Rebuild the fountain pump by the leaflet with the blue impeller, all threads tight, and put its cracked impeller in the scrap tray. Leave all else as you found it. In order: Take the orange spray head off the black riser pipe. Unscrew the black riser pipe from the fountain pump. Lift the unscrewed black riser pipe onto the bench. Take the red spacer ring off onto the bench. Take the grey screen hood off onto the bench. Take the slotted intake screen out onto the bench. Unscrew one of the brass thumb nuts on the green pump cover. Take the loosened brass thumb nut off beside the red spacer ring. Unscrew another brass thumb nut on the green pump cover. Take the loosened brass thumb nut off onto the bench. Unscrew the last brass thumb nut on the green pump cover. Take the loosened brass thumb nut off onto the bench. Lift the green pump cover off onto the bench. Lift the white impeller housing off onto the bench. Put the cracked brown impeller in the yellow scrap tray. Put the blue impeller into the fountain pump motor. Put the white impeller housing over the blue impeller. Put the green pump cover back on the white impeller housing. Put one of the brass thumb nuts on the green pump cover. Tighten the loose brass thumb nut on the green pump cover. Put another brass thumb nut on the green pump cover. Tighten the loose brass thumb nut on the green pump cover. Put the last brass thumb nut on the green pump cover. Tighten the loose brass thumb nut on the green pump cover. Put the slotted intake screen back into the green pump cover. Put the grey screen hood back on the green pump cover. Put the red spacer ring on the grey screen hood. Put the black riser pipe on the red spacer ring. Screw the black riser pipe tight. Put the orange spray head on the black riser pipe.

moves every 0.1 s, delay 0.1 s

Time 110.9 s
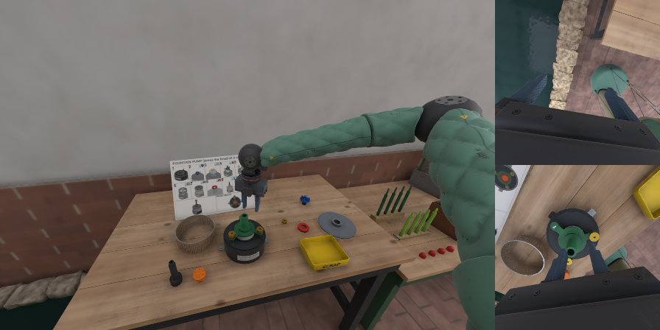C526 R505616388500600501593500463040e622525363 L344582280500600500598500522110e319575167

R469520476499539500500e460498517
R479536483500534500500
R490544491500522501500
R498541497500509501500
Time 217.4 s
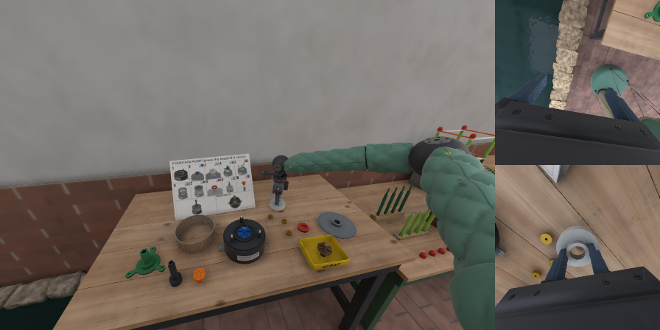C526 R541649440500600500530500595039e632551362 L344582280500600500598500522110e319576166

R474472465e497488500
R472475464e494489502
R472478463e492488503
R471479462e490488504
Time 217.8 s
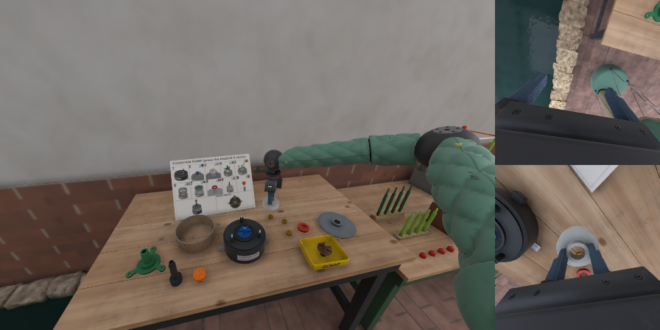C526 R528635424500600500530500595039e633544361 L344582280500600500598500522110e319576166

R471481461e488488505
R471483461
R470485460
R470488460
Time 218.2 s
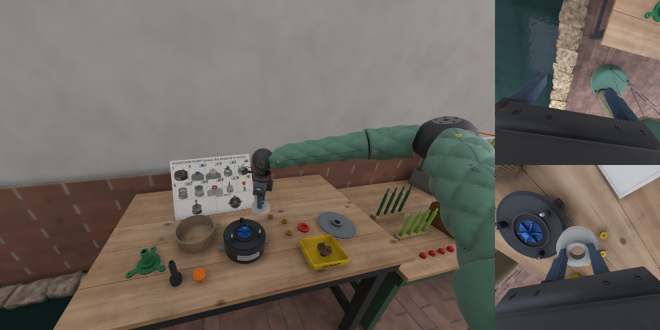C526 R515628407500600500530500595039e629538362 L344582280500600500598500522110e319576167

R470492460e479493510
R472499462e477495511
R475505467e479499511
R485510478e484504509
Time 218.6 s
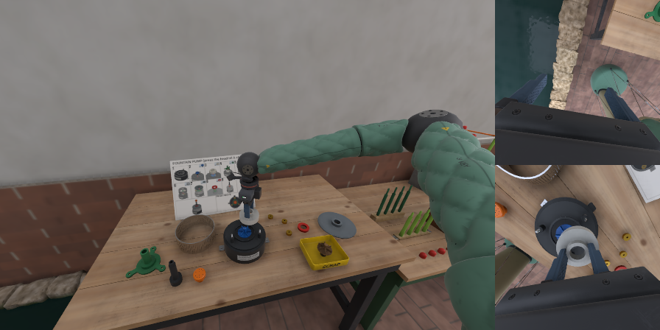C526 R503626392500600500530500595039e622535365 L344582280500600500598500522110e320575167

R494511490
R499507496
hold
R501499499
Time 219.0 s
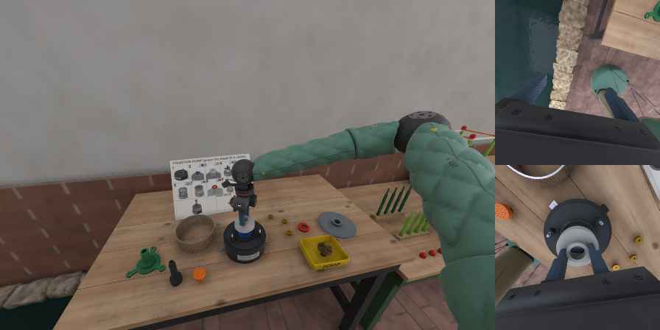C526 R499630386500600500530500595039e618536368 L344581280500600500598500522110e320575167

hold
hold
hold
R502509500
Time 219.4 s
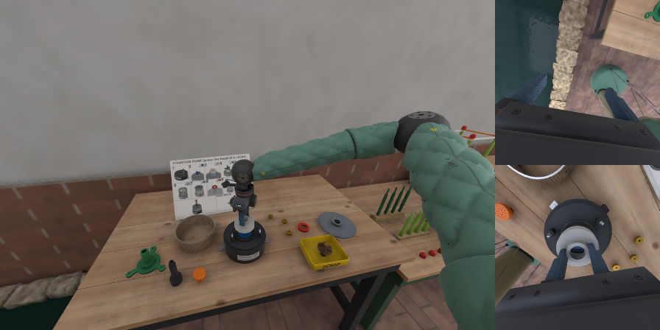C526 R499630386500600500530500595039e618536368 L344581280500600500598500522110e320575167

R502518499
R501519499
R501515500
R501511499
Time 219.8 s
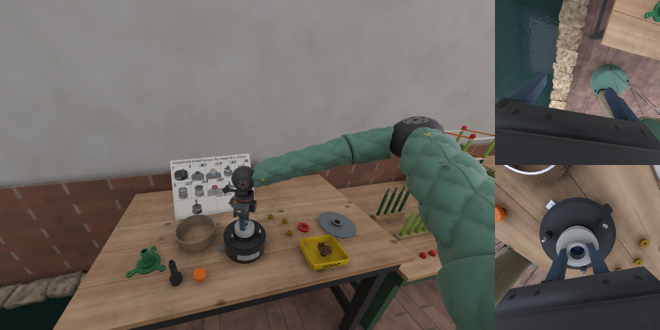C526 R499636386500600499531500595039e617539369 L344581280500600500598500522110e319575167

R501508498
R501504499
hold
hold
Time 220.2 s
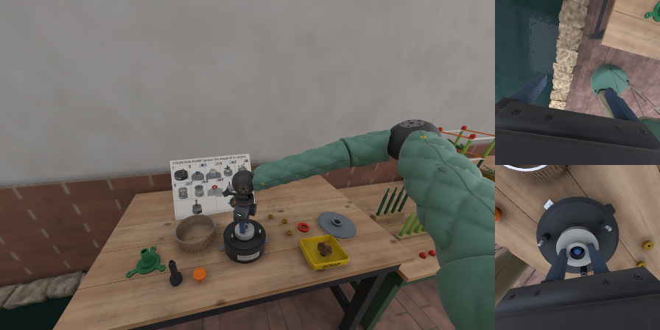C526 R499640386500600500530500595039e616542370 L344581280500600500598500522110e320575167

R501500499
R501500499500500501517
Re495500502
hold
hold
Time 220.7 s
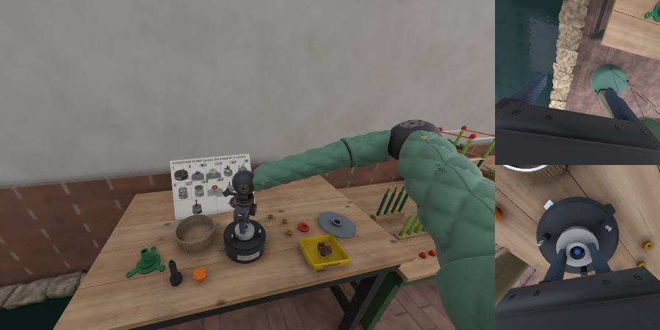C526 R499641386500600499530501595054e617541370 L344581280500600500598500522110e319575167

R501497499
R500485499
R496473498500500500490
R482469495
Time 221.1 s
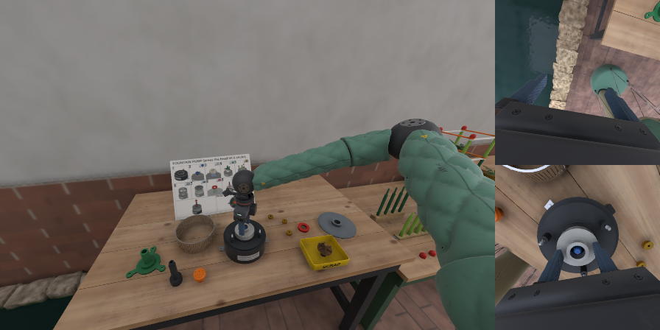C526 R499639386499600499530501595056e617540369 L344582280500600500598500522110e320575167

R467472491e468484510
R456480489
R451488487
R449495487
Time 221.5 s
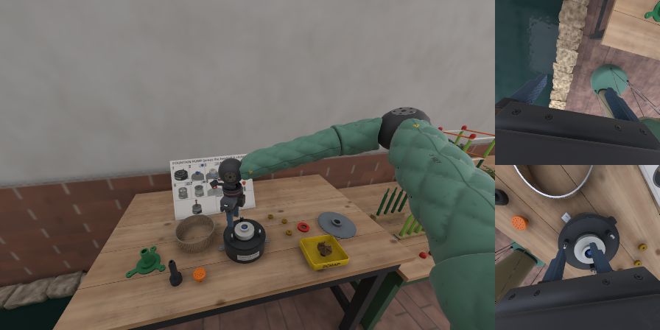C526 R485627383500600500530501595046e605534372 L344581280500600500598500522110e319575167

R449498486e444499514
R449501486e443500512
R448502486e441503510
R448505486
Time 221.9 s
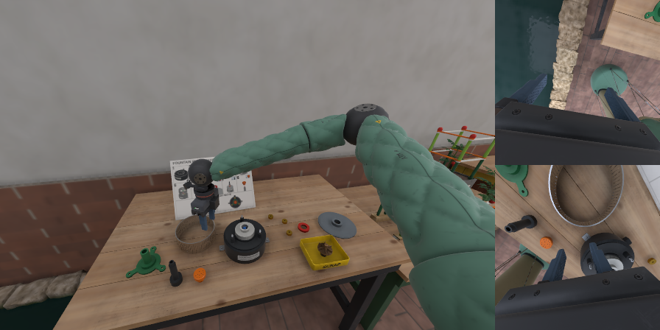C526 R462627377500600499530501595046e583532378 L344582280500600500598500522110e320575167

R448505486501501501500
R450507487
R450509487
R451511487e443514499
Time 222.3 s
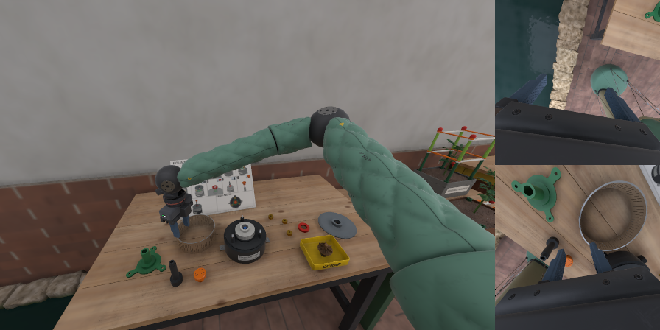C526 R439630371500600500531500595046e560535380 L345582280500600500598500522110e320575167

R451513487e443513496
R453515488
R458516489
R470515492
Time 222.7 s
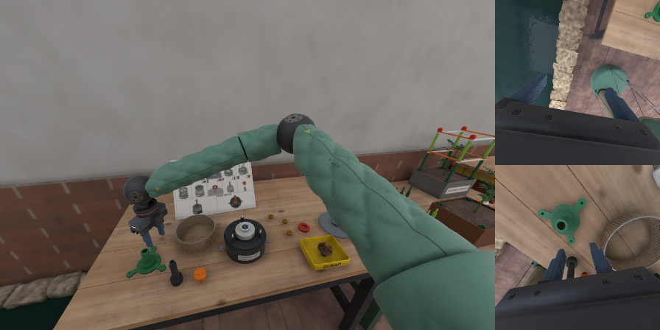C526 R420635366500600500531500595046e537540379 L345582280500600500598500522110e320575167

R484513495
R495507498
hold
R501499499500500500500
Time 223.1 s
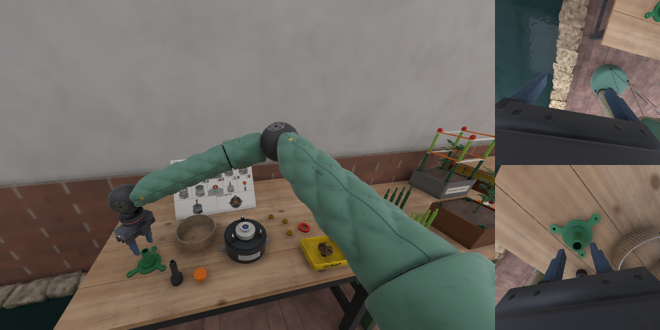C526 R408642363500600500531500595046e528545377 L345581280500600500598500522110e321575167

hold
hold
hold
hold
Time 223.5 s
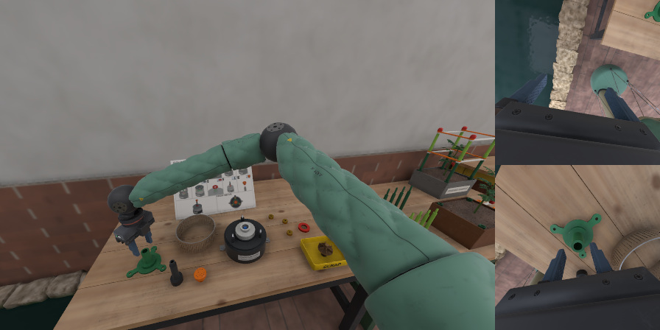C526 R408642363500600500531500595046e527545377 L345581280500600500598500522110e320575167

hold
R502498500
hold
R502498499
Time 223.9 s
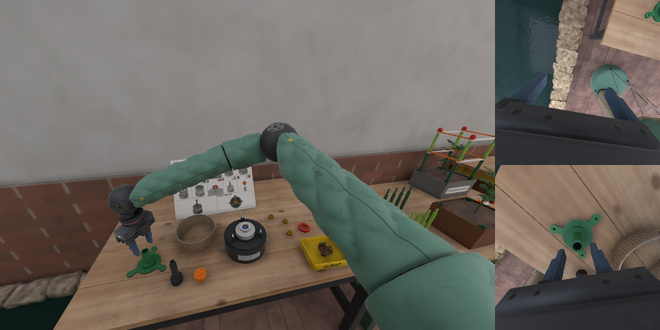C526 R408642363500600500531500595046e528545377 L345581280500600500598500522110e320575167

hold
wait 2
R501509499
R501519499
R501525499
